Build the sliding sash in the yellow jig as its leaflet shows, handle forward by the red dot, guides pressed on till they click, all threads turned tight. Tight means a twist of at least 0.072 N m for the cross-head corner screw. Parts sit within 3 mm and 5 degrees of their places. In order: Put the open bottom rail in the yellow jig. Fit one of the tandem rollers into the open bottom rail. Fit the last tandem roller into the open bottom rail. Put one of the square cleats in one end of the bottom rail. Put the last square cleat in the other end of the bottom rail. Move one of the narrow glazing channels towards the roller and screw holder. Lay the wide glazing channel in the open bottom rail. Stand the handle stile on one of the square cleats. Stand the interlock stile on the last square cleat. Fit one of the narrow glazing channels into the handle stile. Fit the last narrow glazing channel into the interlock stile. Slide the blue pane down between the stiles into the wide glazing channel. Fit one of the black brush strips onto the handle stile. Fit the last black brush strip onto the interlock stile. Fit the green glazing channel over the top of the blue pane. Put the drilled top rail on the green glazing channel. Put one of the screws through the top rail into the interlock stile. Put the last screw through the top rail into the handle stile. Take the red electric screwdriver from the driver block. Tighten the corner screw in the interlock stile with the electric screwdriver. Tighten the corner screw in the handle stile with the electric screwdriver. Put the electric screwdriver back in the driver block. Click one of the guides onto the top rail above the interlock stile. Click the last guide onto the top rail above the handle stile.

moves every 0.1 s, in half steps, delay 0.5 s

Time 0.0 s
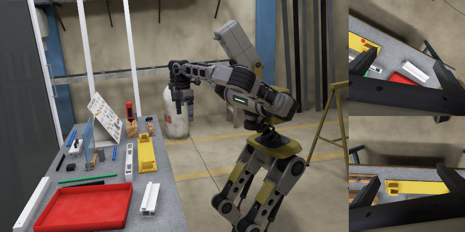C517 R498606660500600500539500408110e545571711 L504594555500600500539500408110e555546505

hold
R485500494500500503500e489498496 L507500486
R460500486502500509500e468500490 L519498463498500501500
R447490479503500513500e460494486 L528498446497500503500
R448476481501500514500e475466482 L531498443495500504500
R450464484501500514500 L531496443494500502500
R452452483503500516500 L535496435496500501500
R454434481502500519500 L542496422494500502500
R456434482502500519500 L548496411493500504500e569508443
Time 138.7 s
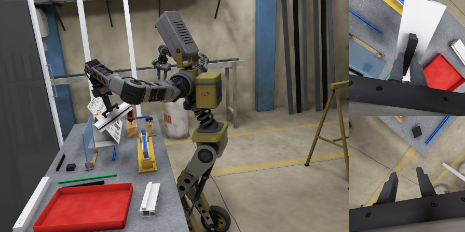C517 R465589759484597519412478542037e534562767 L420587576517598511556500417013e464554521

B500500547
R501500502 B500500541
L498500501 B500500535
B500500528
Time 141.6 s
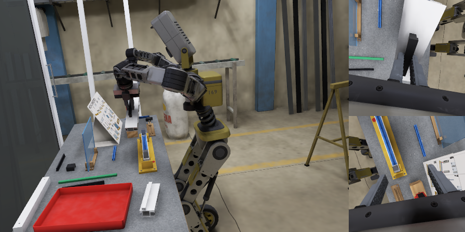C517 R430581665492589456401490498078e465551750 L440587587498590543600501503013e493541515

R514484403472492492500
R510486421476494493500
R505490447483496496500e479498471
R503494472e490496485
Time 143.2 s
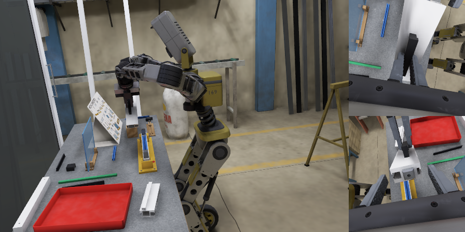C517 R436579615510565424401499487078e444550726 L438586594494588546599500512013e492540517

R500500500498500501460
R500500500500500500460
R500500500500500500460
R498500501500500500490
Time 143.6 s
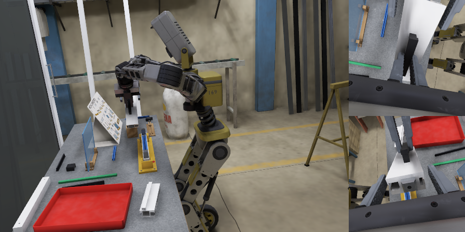C517 R437583610510565425401499487078e442550723 L438586594494588546599500512013e492540517

R498500501500500500490
R500500500500502500490
R500500500
hold
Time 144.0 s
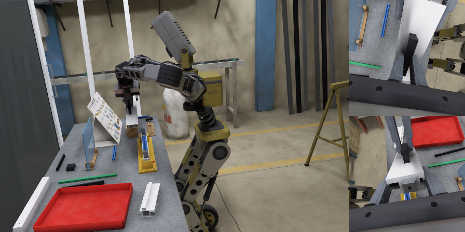C517 R437583610509565424401499487056e442550723 L438586594494588547599500512013e492540517

R498500501500500500500
hold
hold
L500500500500500500523
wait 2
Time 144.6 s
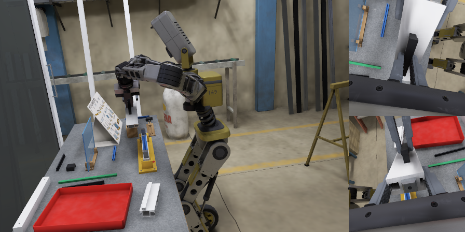C517 R437583610509565424401499487056e442550723 L438586594494588546599500512013e492540517

hold
L502496499
L501478489
L502458477
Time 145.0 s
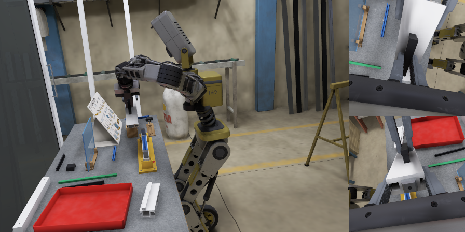C517 R437583610509565424401499487056e442550723 L438586594494588546599500512031e491540517

L505446462
L508446450494498499500
L508474428484494503500e534502488
R502498499 L509506410474492503500e539510484
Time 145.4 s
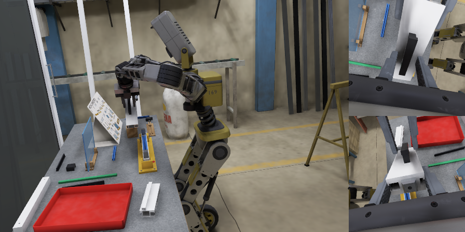C517 R437583610509565424401499487056e442550723 L438586594494588546599500512036e492540516

R506502495504492502500 L509524397470490504500e539520481
R508506491508482504500 L509528394470490504500e539528481
R511508485512476505500 L510530396470490504500e537530482
R513510484515470506500 L510530396467490504500
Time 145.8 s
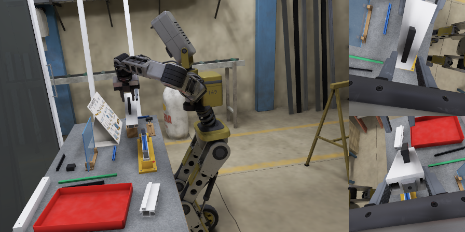C517 R437583610509565424401499487056e442550723 L439575584493590544599501514036e498540514

R516510484516468507500 L510528396467490504500
R516512484516468507500 L510530396468490505500
R514510483516468507500 L510528399468490505500
R514510483515468509500 L511524406471490503500
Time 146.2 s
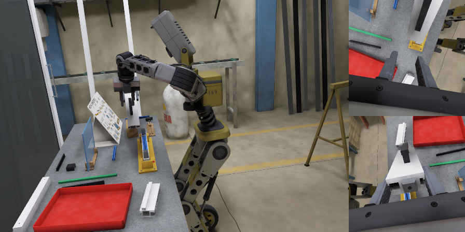C517 R438584609514568428402498478056e440550718 L441579562487596524598508520036e507546510

R513510484513468510500 L507518427477492503500
R513510484513468510500 L505512449484494503500
R513510484515468511500e500484443 L502506475490498500500
R513510484513468513500 L501502492
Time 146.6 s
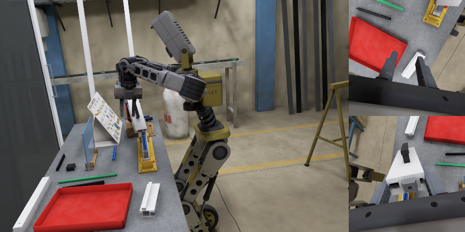C517 R441587605526578443411497455056e436550706 L443586540482598500595517524036e514555507

R511510485511468514500
R510508484511468514500
R510508484510468515500
R510510484510468515500
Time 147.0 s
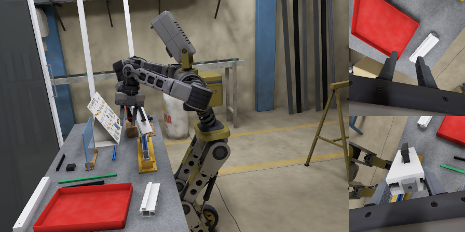C517 R444589602533585460425498434056e435548694 L445589526481597485594523527036e517560506

R509510482508468516500
R509508482507468515500
R507508484506468516500
R507508484504468517500
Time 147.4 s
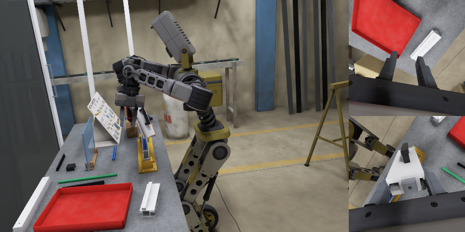C517 R447591598531592476443498418056e436546682 L445589526481597484594523526036e517560506

R508510481504468517500
R508510481504468517500
R506508479502468519500
R506506479502468519500 L500500500
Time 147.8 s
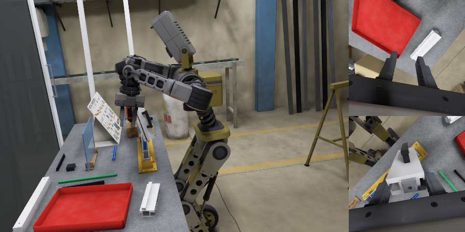C517 R449593595524596489465498406056e438544672 L445589526481597484594523526036e517560506

R508508481503470516500
R506512485501472514500
R502524490500482510500
R502532496501492504500
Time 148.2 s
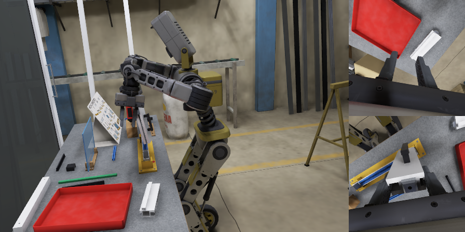C517 R450596591513599497489498401056e441543664 L445589526481597484594523526036e517560506

R502524499
hold
hold
R500498500
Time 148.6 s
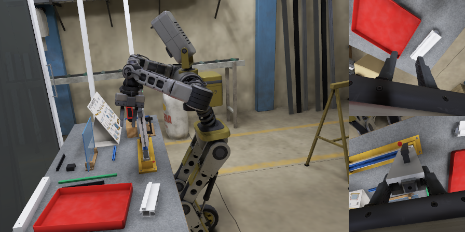C517 R452598587501600500512499401056e444543659 L445589526481597484594523526036e517560506

R500500500
R500506500
R500514500e500500497
R500520500
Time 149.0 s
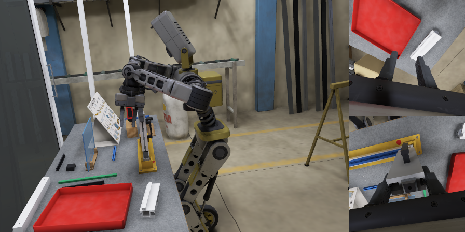C517 R452602586500600500513500401056e443544658 L445589526481597484594523526036e517560506

R502520499
R500526500
R500530500
R500530500
R500528500
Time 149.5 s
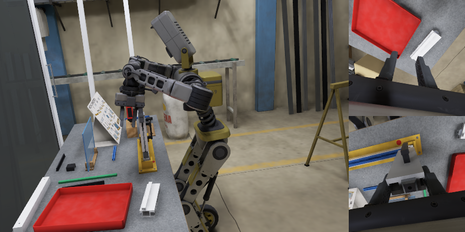C517 R452605586500600500513500401056e443545658 L445589526481597484594523526036e517560506

R500518500
hold
hold
R500500500500500500518
